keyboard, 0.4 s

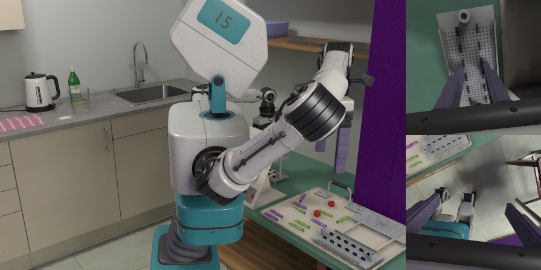R 312 415 968, 0 100 0, 6 0 -100, 128. L 271 704 1741, 0 100 1, -81 1 -58, 37. Base. Camera 821, -1 34 94, 100 2 0

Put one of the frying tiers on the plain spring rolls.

L> f9 x37
